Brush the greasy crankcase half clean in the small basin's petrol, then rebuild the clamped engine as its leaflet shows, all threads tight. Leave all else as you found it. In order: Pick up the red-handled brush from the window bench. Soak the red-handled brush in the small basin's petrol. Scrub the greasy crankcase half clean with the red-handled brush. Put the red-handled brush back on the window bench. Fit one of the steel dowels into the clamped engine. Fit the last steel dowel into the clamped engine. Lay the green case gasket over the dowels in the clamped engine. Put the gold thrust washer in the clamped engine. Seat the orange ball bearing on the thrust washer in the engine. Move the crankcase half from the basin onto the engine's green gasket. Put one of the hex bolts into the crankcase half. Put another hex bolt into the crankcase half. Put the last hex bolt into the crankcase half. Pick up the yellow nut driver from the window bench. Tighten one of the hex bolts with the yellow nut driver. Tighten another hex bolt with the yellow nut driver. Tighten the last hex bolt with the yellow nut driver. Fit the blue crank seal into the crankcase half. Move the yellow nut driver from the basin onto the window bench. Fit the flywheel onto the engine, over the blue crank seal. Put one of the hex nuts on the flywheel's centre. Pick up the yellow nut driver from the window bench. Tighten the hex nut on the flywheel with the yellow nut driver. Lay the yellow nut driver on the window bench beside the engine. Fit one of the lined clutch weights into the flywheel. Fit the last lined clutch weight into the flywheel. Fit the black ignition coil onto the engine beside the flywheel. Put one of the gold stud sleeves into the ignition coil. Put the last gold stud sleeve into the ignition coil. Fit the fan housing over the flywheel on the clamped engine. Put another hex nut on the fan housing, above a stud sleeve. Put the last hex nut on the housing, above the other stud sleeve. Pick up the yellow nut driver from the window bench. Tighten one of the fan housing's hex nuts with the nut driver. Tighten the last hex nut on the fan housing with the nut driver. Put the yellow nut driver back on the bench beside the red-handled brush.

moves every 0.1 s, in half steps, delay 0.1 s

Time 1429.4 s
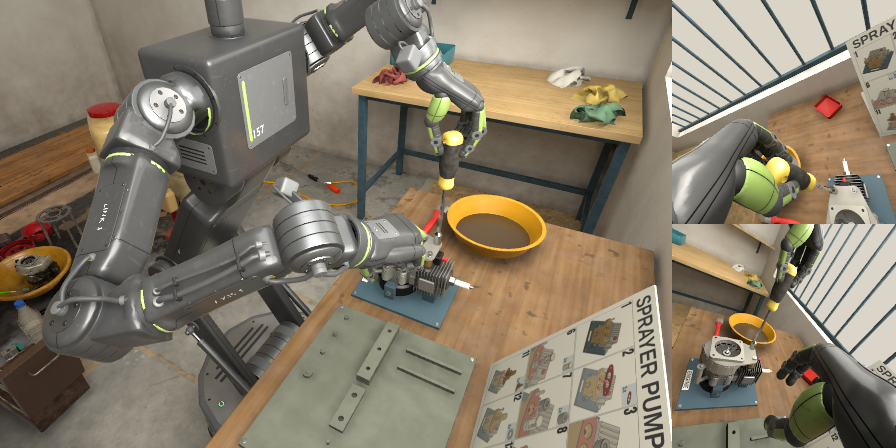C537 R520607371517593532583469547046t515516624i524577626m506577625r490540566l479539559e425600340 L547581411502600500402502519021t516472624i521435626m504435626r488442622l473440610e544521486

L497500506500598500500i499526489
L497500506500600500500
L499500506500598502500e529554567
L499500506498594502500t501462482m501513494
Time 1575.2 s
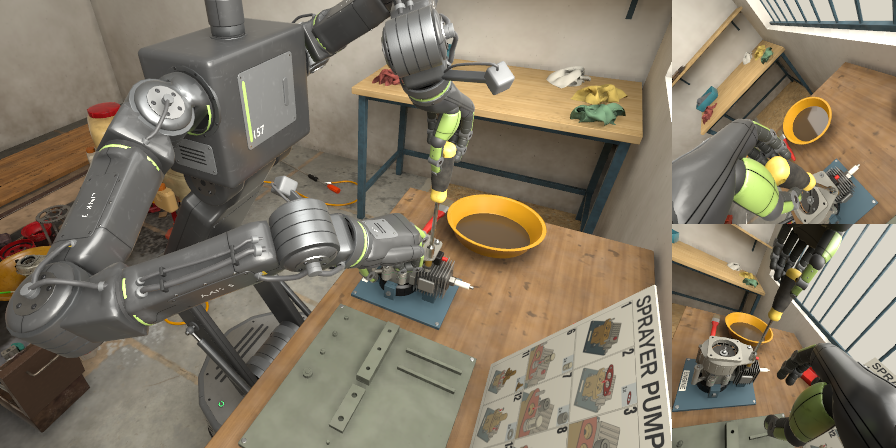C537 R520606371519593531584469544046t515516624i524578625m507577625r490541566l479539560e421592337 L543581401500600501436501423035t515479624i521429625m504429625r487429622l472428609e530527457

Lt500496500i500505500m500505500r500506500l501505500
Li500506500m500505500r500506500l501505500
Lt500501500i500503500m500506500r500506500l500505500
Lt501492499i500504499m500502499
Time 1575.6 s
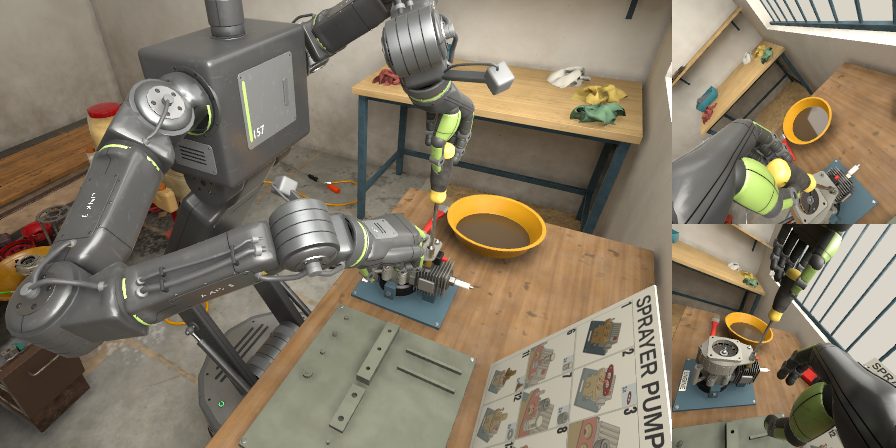C537 R520606371519593531584469544046t515516624i524578625m507577625r490541566l479539560e421592337 L543581401500600501436501423026t515476624i521435626m504435626r487437622l473435609e530527457

Lt503474492i499511496m501504497
Lt504459483i499518492m501508495
L498498504500514500500t504460482i499522491m501512495e508504505
L497498506500538500500t503468487i499521492r500501500l500502500e528512519
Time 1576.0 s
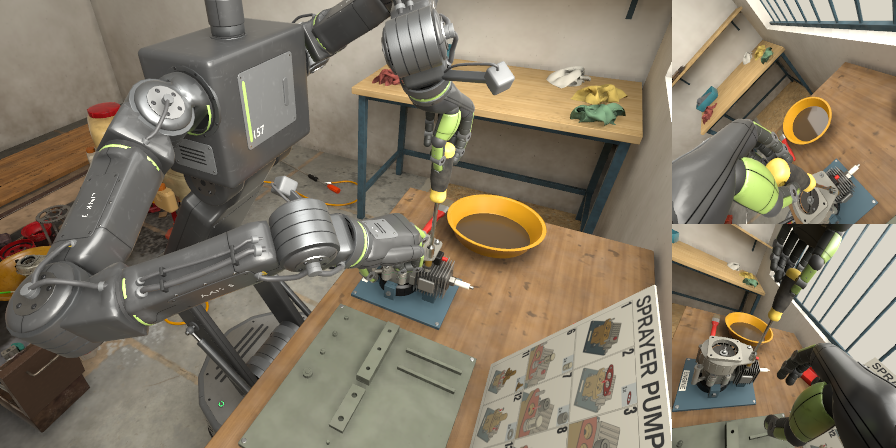C537 R520606371519593531584469544046t515516624i524578625m507577625r490541566l479539560e421592337 L543581401500600501436501423022t515472624i521435625m504434625r487440622l472438609e530527457

L499498506498566500500t503474491i499519494m500513496
L500498504498588500500t503472489i498520493m500513495
L497498506500598500500t504468486i498521492m501514494e535482566
L497500506500602500500t504464484i498523491m501515494
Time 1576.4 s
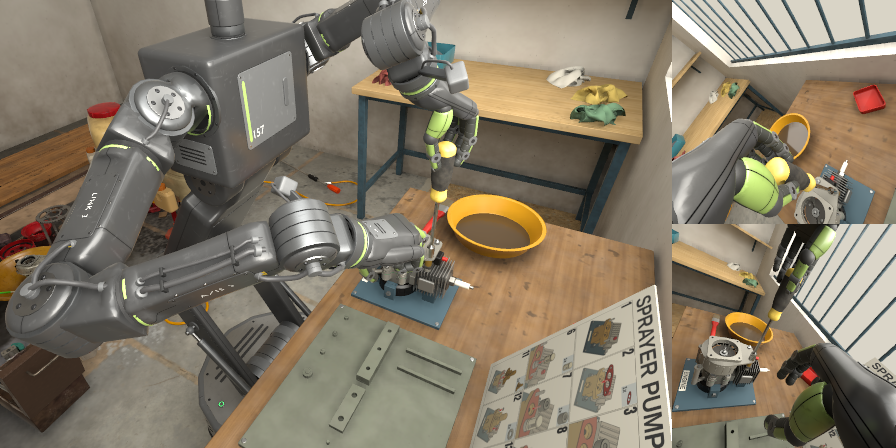C537 R520606371519593531584468544046t515516624i524578625m507577625r490541566l479539560e421592337 L543581401501600500408501460022t516472624i522435625m503435626r487441622l472440609e537526466

L496500504500602502500t504462482i498524490
L497500506500602502500
L499500506498602500500i500525490
L497500506498602500500
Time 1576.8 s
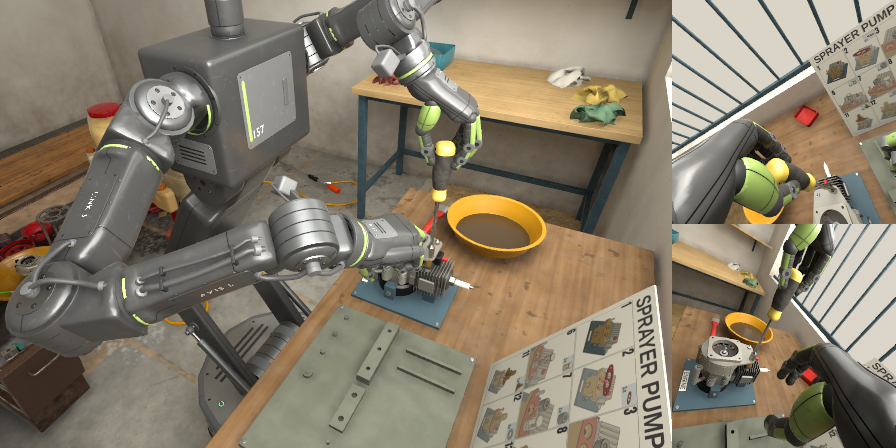C537 R520606371519593531584468544046t515516624i524578625m507577625r490541566l479539560e421592337 L542581401501600500407501537021t516471624i518435625m503435625r487441622l472440609e547528483

L497500506500600502500
L499500506500598502500t502463483i496523491e532554558
L500500504498594502500
L500500504498590502500
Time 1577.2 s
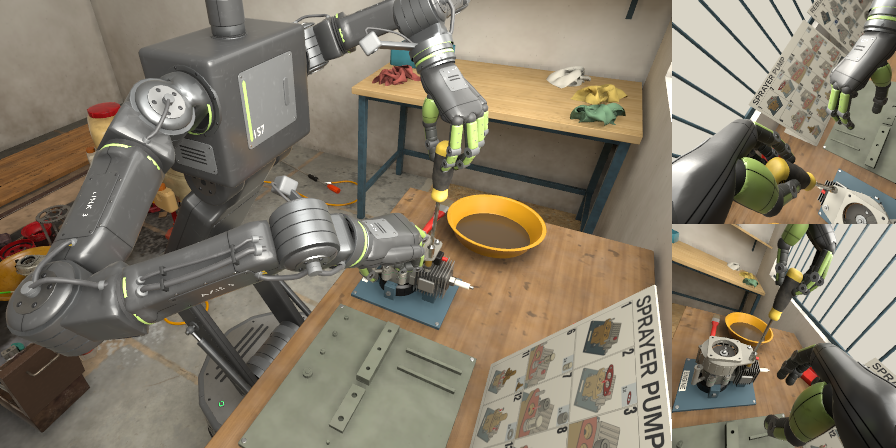C537 R520606371519593531584469544046t515516624i524578625m507577625r490541566l479539560e421592337 L542581402502600499459501591020t517471623i524437625m503435626r487441622l472440609e556538498

L502500504500590502500
L504500504500590502500
L502498502500592502500t502463483m502516493
L502498504500598500500
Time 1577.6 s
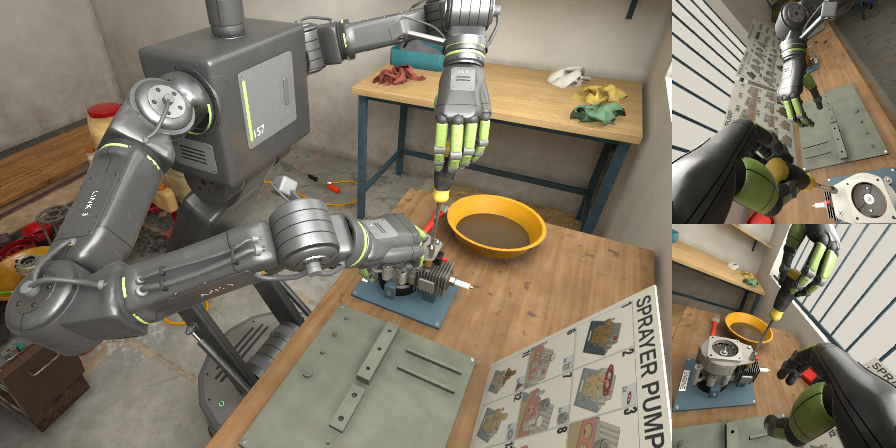C537 R520606371519593531584469544046t515516624i524578625m507577625r490541566l479539560e421592337 L542581402500600498527502596020t516471623i521436625m502435626r487441622l472440609e560551499

L502498504498602498500
L502498504498602498500
L502498504500602498500
L500498504500590498500e461478408
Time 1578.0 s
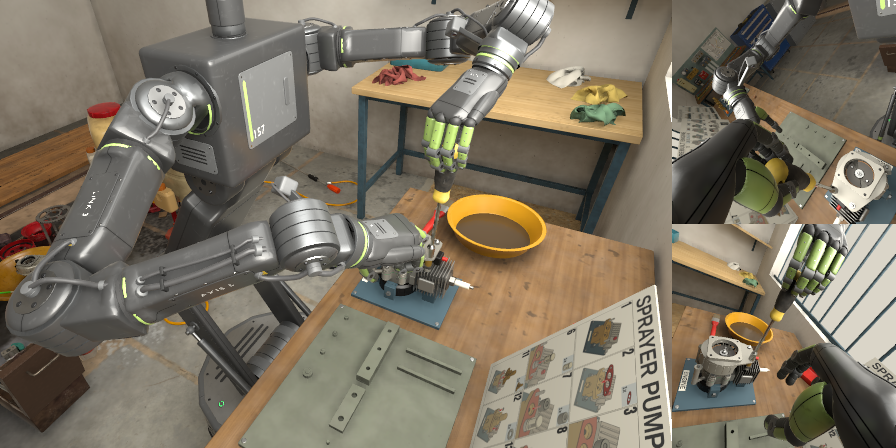C537 R520606371518593531584469544046t515516624i524578625m507577625r490541566l479539560e421592337 L543581403499600498586502551020t516471623i521436625m502435626r487441622l472440609e557558483

L500498502500572498500e461466428
L502496504500542498500
hold
L499498506500502498500t501469487i499520492m502515493
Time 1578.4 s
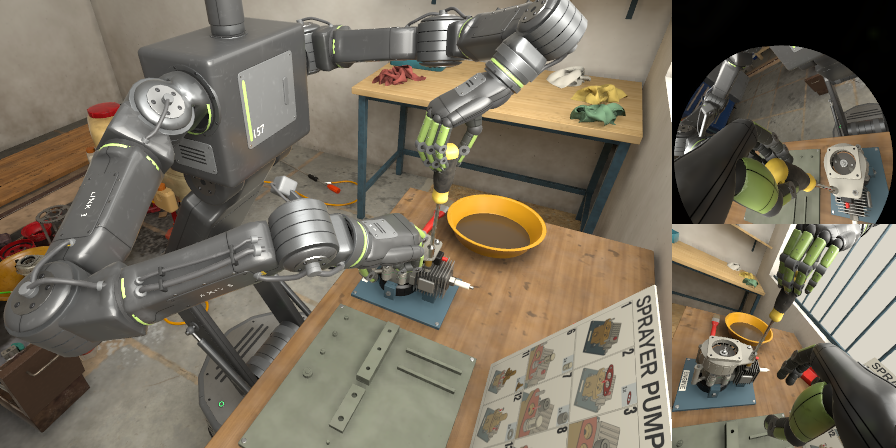C537 R520606371519593531584468544046t515516624i524578625m507577625r490541566l479539560e421591337 L543581402498600498600502501020t515471623i521436625m502435626r487441622l472440609e551554469

Lt499475491i499517494m502513494
hold
hold
L500498502500500500500
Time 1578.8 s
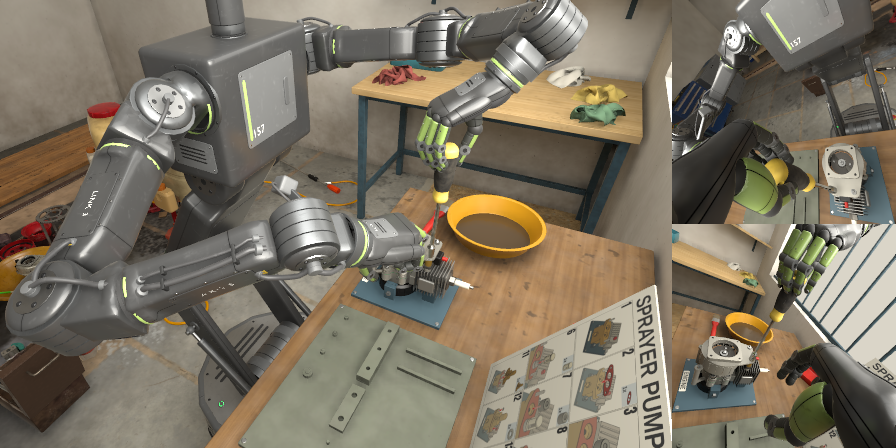C537 R520606371518593531584469544046t515516624i524578625m507577625r490541566l479539560e421591337 L543581403499600498600501500021t513472624i522437625m503434626r487441622l472440609e550553468

Lt503473490i498514494
hold
Lt502482495i499509497m501509497
Lt500496499i500502499m500502499
Lt500502500i500499500m500499500r500498500l500498500
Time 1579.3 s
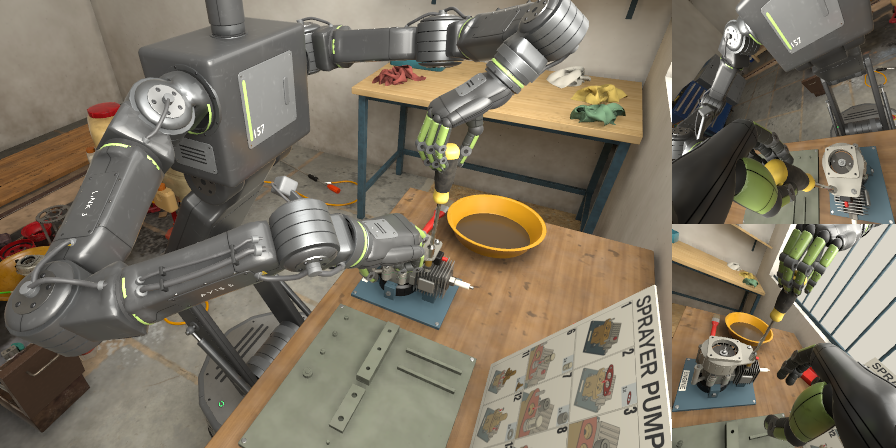C537 R520606371518593531584469544046t515516624i524578625m507577625r490541566l479539560e421591337 L543581403498600499600502499021t512472624i522438625m503434626r487441622l472440609e550553468

Lt500503500i500497500m500497500r500496500l500496500
Lt500506500i500493500m500494500r500491500l500491500
Lt502512500i499485500m501487499r500482500l500485501
L498498504t502509500i499488500m501491499r500485500l499485500
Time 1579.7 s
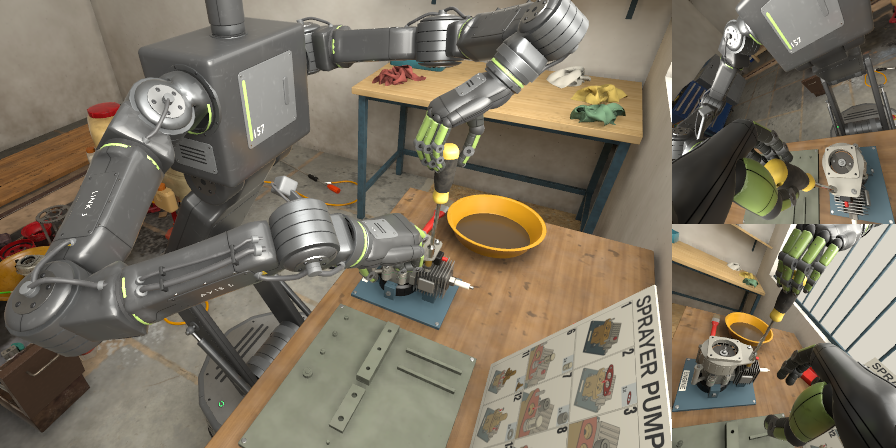C537 R520606371519593531584469544046t515516624i524578625m507577625r490541566l479539560e421591337 L543581403499600499600501499033t512478624i522431625m503429626r487434622l472433609e550553468

Lt502504500i499494500m501496500l500490500
Ll501496499
Lm500501500
L500498504500498500500
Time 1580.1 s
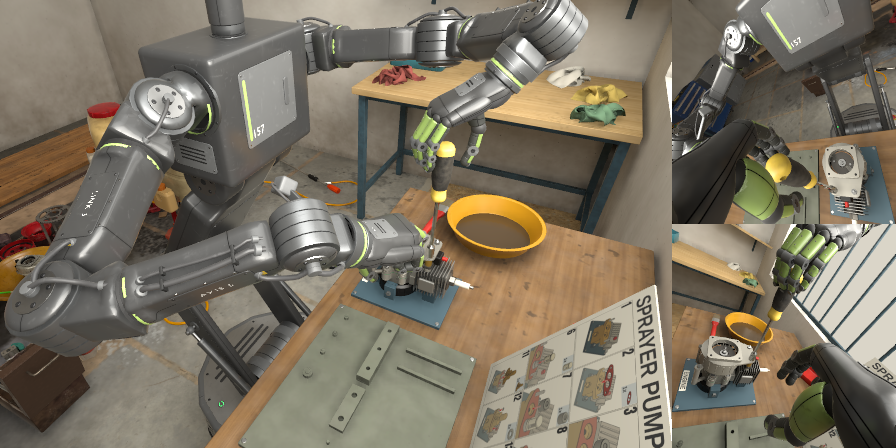C537 R520606371519593531584469544046t515516624i524578625m507577625r490541566l479539560e421591337 L543581403499600499600501499047t515484624i521422625m504422625r487422622l472421609e550553468

L500498504500494500500
L498498504500480500500
L496498504500452498500
L496498504500428498500e531502568
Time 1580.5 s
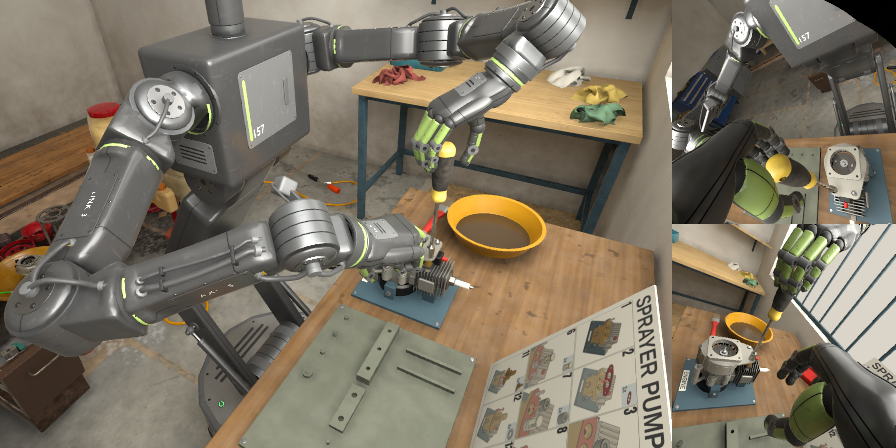C537 R520606371519593531584469544046t515516624i524578625m507577625r490541566l479539560e421591337 L543581402499600499599501512047t515484624i521422625m504422625r487422622l473420609e551554470

L498498504500412500500
L496498504500402500500e527492587
L496496502500400500500
L496498500500400500500e507462569
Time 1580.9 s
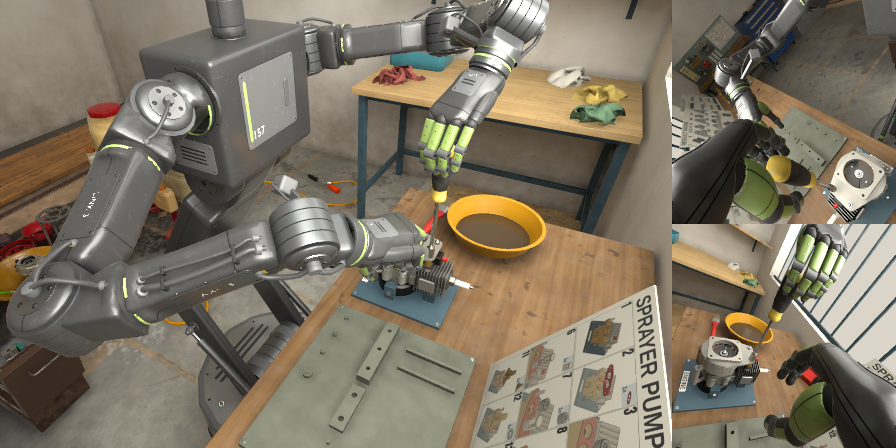C537 R520606371519593531584468544046t515516624i524578625m507577625r490541566l479539560e421592337 L543581403501600500569499572047t515484624i521422625m504422625r487422622l473420609e558554488

L496500500500402502500
L498498500500406502500e486432539
L498498502500410500500
L498496502500412500500
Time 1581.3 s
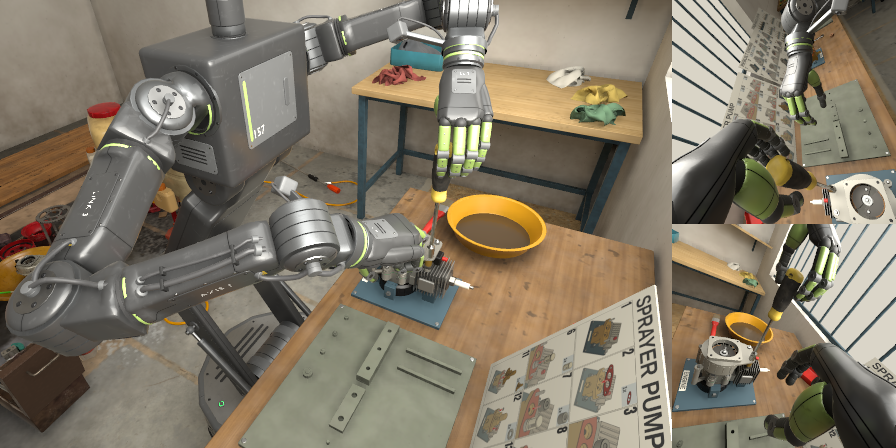C537 R520606371518593531584469544046t515516624i524578625m507577625r490541566l479539560e421592337 L543581402500600501504499600047t515484624i521422625m504423625r487422622l473420609e558542500

L500498502500410500500e468432481
L502498502500406498500
L500498502500402498500
L500498502500400500500e451448431
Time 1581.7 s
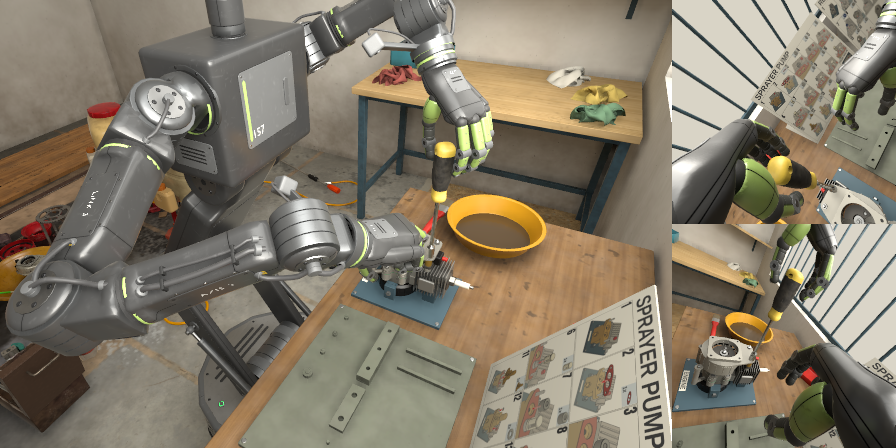C537 R520606371518593531584469544046t515516624i524578625m507577625r490541566l479539560e421592337 L543581402500600501438500579047t515484624i521422625m504422625r487422622l473420609e551527497

L500496502500400500500
L500496502502400498500
L500498502502400498500e447486412
L500498502500400498500e458510415
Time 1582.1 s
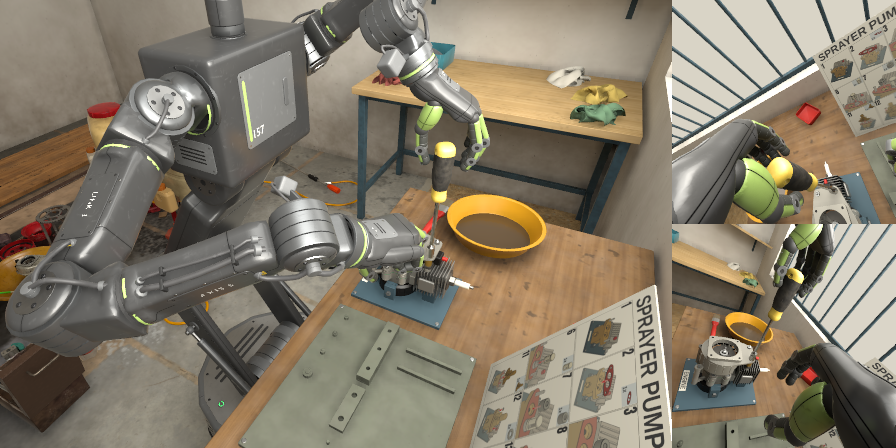C537 R520606371519593531584469544046t515516624i524578625m507577625r490541566l479539560e421592337 L543581401500600500401500515047t515484624i521422625m504423625r487422622l473420609e540518481

L500498502500400500500e488552416
L498500504502400502500e504578420
L499500506502412502500e487552434
L497500506502430500500e463510452
